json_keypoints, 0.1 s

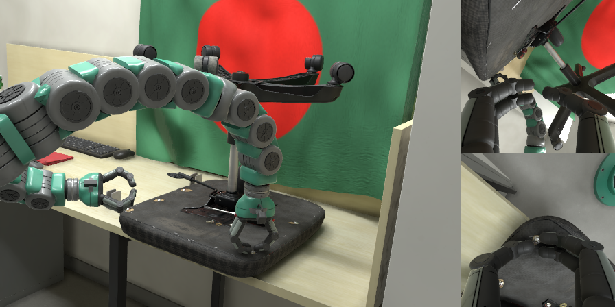R 656 -582 66, -1 0 -100, -56 83 0, 6, tips 0 -14 130, 12 10 131, -12 8 131. L 681 -235 152, 58 -82 1, 58 42 70, 11, tips 0 15 130, 12 -13 131, -12 -14 131. Camera -406 -931 591, 90 36 -25, 39 -92 7
{"right": {"points": [656.1, -582.1, 186.4, 662.8, -592.7, 66.3, 648.2, -571.2, 66.4], "thumb": [0.0, -14.2, 130.0], "index": [11.5, 10.1, 131.4], "middle": [-11.5, 7.7, 130.7]}, "left": {"points": [611.2, -137.1, 151.5, 689.6, -228.6, 163.1, 671.5, -241.6, 141.4], "thumb": [0.0, 14.7, 129.7], "index": [11.5, -13.3, 130.5], "middle": [-11.5, -13.5, 131.0]}}

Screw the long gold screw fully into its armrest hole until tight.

{"right": {"points": [657.5, -585.8, 187.4, 658.1, -596.6, 67.3, 656.1, -574.0, 67.4], "thumb": [0.0, -10.6, 128.0], "index": [11.5, 7.7, 129.3], "middle": [-11.5, 6.7, 129.2]}, "left": {"points": [611.2, -137.2, 151.5, 689.5, -228.7, 163.0, 671.6, -241.6, 141.5], "thumb": [0.0, 14.8, 129.7], "index": [11.5, -13.6, 130.7], "middle": [-11.5, -13.6, 130.9]}}
